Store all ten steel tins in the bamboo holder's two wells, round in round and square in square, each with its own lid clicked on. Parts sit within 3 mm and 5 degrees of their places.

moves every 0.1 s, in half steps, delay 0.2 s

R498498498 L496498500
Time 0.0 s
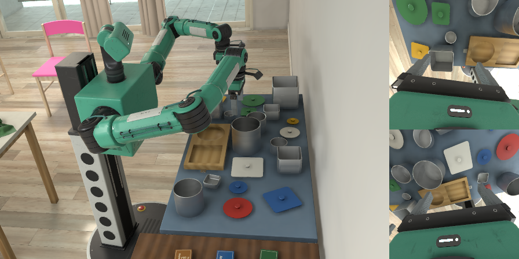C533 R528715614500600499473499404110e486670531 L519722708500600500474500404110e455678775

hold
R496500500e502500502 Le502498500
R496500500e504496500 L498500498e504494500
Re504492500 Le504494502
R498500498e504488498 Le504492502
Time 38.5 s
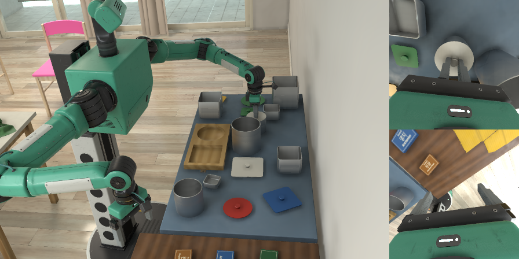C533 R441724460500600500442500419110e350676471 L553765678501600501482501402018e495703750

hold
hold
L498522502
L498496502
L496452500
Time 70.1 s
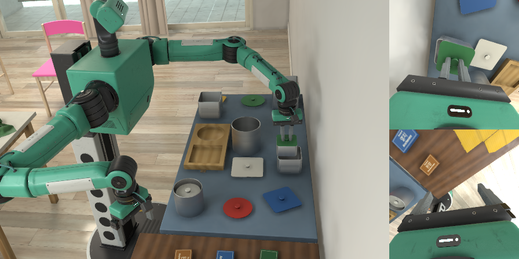C533 R442723461500600500442500419110e349677471 L575745595501600500400501504018e529676676

L517526527500498500500
L509532516500498500500
L500532506
L498532502
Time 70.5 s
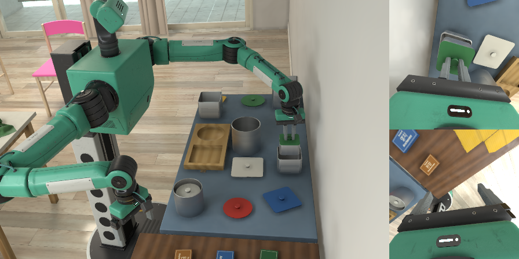C533 R442723461500600500442500419110e349677471 L579749601501600500400501502018e529679678

L498532502
L498536502
L498538502e497518488
L498544502e497520486
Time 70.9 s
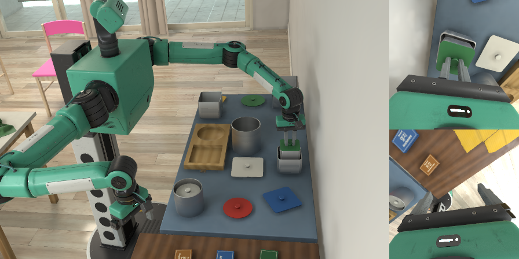C533 R442723461500600500442500419110e349677471 L579757601501600501400501502018e529684677

L498548502e495528486
L498538502e495528488
L500520502e497514490
L498508502e498506492
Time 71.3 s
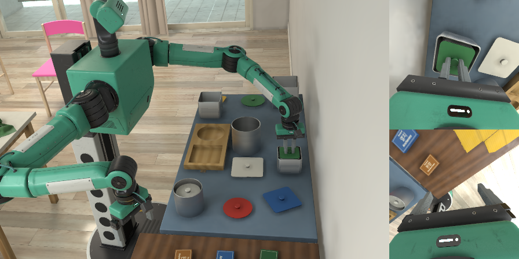C533 R442723461500600500442500419110e349677472 L579768601501600501400501502018e528689675

L498500502e498502496
Le498504496
hold
hold
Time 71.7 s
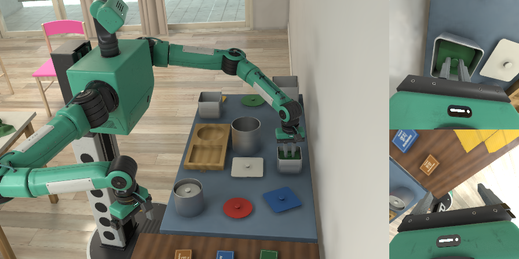C533 R442723461500600500442500419110e349677472 L579770601501600501400501502018e528690675

R516510507500500500460 L498498502500500500519
R535524512500502500460
R559538519500502500460
R577548524500504500463 L500496504
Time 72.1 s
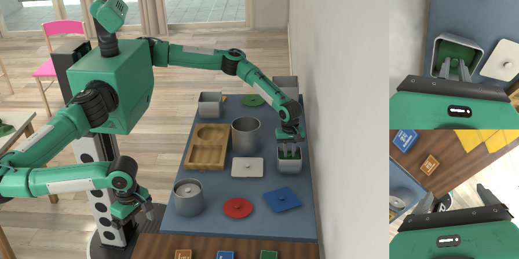C533 R444725461500600501442500419085e352676470 L579770601501600501400501502037e528690675

R585554526 L500480504
R585556526498504500500 L498458506
R583554528498504498500 L489442523e506466530
R585554528500504498500 L480436545e505458556
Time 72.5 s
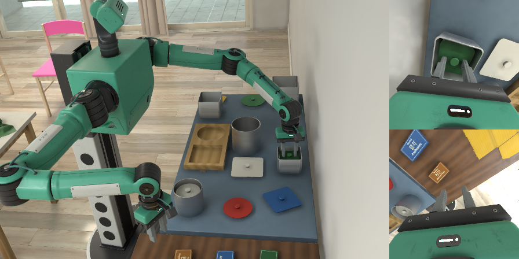C533 R461737466499600501440500420037e370673463 L580767601501600501400501502037e528688676

R585554526500504498500 L473434567
R587554526500504498500 L468438580
R585556526500504500500e608506497 L464444588
R585556526498504500500e608506503 L463446590
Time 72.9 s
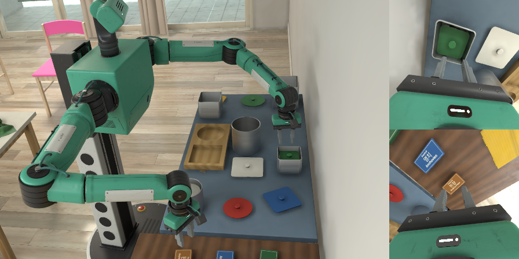C533 R480749471500600501437500422037e392673460 L575754611501600501400501502037e528679693

R585554526498504498500 L463448590
R585554526500504498500 L461450592500500502500e471476593
R583554526500504498500 L461452594e468470586
R579552524500504498500 L461452594
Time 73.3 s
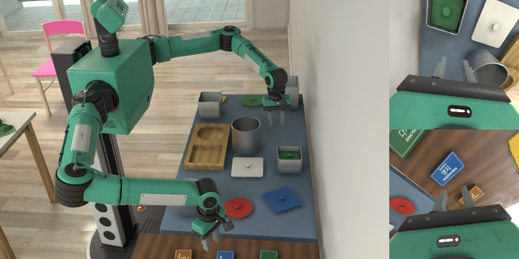C533 R498762477500600500435500424037e414676462 L568742630501600500400501502037e523672715

R561540519 L461452594500500502500
R541524514498502498500 L463452592
R520510507 L461454592
L464456586
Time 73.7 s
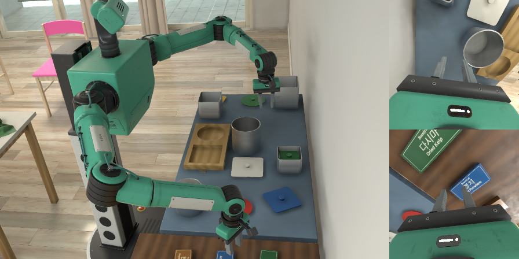C533 R514773481500600501433500426037e429681467 L560732650501600500400501502037e513668735

R498498500 L471466569
L482476545
L491488522
hold
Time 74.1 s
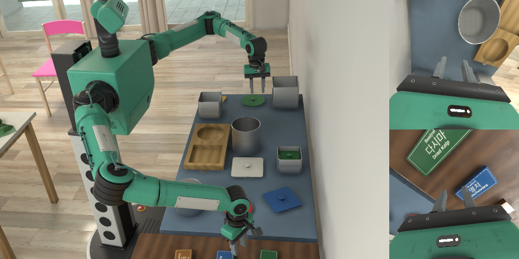C533 R515774482501600500433500426037e430682467 L553724667501600500400501502037e504667747

L498498502
hold
hold
hold
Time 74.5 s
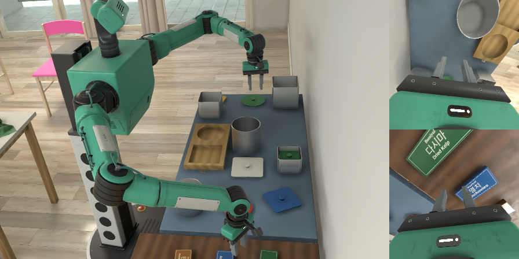C533 R516774482500600500433500426037e430682467 L552723669500600500400500502037e503667748

R498498500
L498500498
hold
L498498500
Le504490494
hold
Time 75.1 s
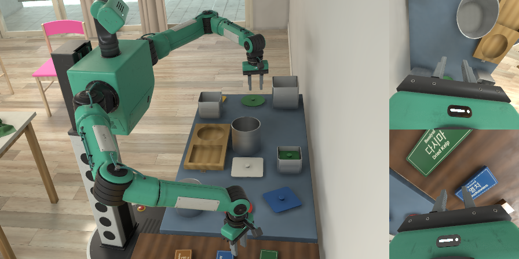C533 R516774481500600500433500426037e430682467 L552723668500600500400500502037e503667748

R498498500 B498503501
B493512505
B487525511
B480537516
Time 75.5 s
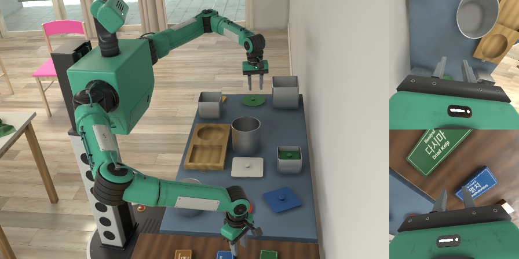C533 R516774482500600500433501426037e431681469 L552723669500600500400500502037e502665751

B475545519
B472550521
B472551521
B474548520
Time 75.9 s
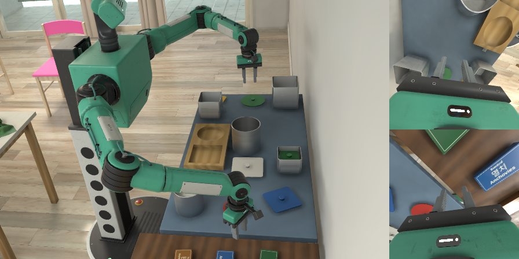C533 R518774508501600500437500422037e434681492 L545723697500600500400500497037e489665777

B477541518
B483531514
B490519509
hold
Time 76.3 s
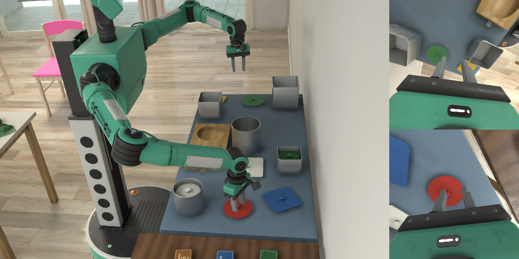C533 R519773537500600500441500419037e437681515 L535723727500600500400500491037e477665802

R499504494
hold
hold
R497492506500500500500
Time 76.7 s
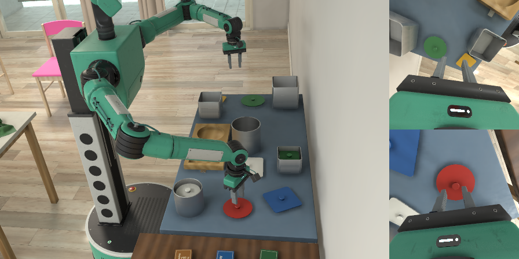C533 R520774541500600500442500418037e437681517 L534723731500600500400500490037e476665804

R497494504
hold
hold
hold
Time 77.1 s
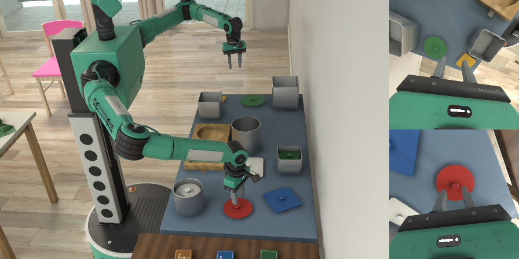C533 R520774542500600500442500418037e437681517 L534723732500600500401500490037e475665804

hold
R496512501
R496526501
R496536501
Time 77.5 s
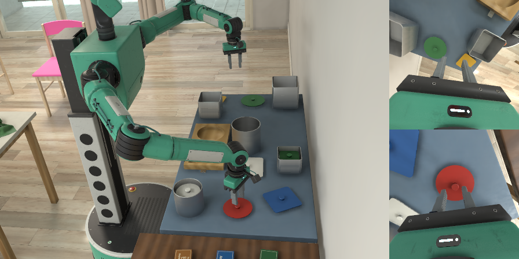C533 R520774541500600500442500418037e437682517 L534723731500600500400500490037e475665804

R496536501
R496528499
R498514500
hold
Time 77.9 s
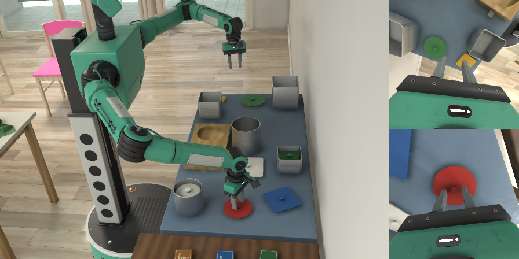C533 R519782541500600500442500418037e438685518 L534723731500600500400500490037e475665804

R498500502
hold
hold
R498498500500500500463
hold
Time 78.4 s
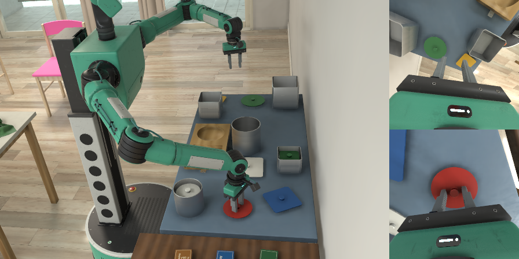C533 R519783541500600500442500418037e438685518 L534723731500600500400500490037e475665804

hold
hold
R498496502
R498480502
R498458500
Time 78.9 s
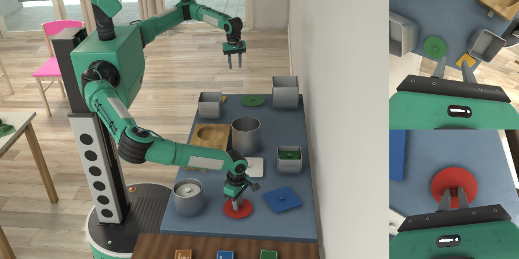C533 R519783541500600500442500418018e438685518 L534723731500600500400500490037e475665804

R494430501
R487410502
R477402504
R466404506e467460482
